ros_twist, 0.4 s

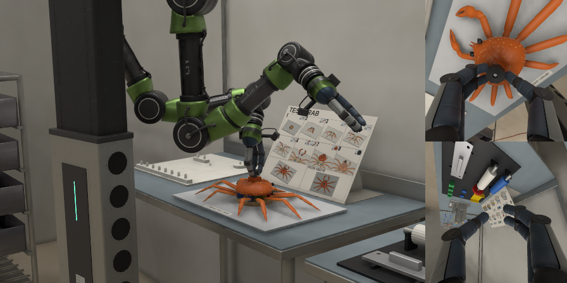R 227 -642 1196, 34 -62 -70, 86 50 -3, 25, tips 0 -21 145, 12 20 147, -12 21 147. L 347 -201 994, 10 3 -99, -92 -37 -10, 26, tips 0 23 144, 12 -21 146, -12 -20 146. Base. Camera -1056 -1441 1436, 69 70 -18, 71 -70 -2

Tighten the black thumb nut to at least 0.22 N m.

right_twist: {linear: {x: 0.000, y: 0.000, z: 0.000}, angular: {x: 0.00, y: 0.00, z: 0.00}}
right_gripper: {position: 0.025}
right_thumb: {thumb_x: 0.000, thumb_y: 0.000, thumb_z: 0.000}
right_index: {index_x: 0.000, index_y: 0.000, index_z: 0.000}
right_middle: {middle_x: 0.000, middle_y: 0.000, middle_z: 0.000}
left_twist: {linear: {x: 0.000, y: 0.000, z: 0.000}, angular: {x: 0.01, y: 0.00, z: 1.77}}
left_gripper: {position: 0.027}
left_thumb: {thumb_x: 0.000, thumb_y: -0.002, thumb_z: 0.000}
left_index: {index_x: 0.000, index_y: 0.000, index_z: 0.000}
left_middle: {middle_x: 0.000, middle_y: 0.000, middle_z: 0.000}
cmd_vel: {linear: {x: 0.000, y: 0.000}, angular: {z: 0.000}}
